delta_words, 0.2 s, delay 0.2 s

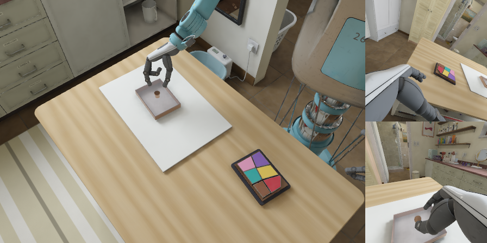R -87 759 680, -7 80 -60, -99 0 12, 21, tips 15 22 125, 15 72 125, 7 43 74. L 473 728 399, -65 49 58, 45 -36 82, 96, tips 15 12 123, 21 -106 124, 4 -106 125. Base. Camera 1667, 0 82 57, 100 0 0

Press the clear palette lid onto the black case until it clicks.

R down 2 near 1 tipaway 0 open 1t500500500i500501500m499500500 L right 0 B500500500
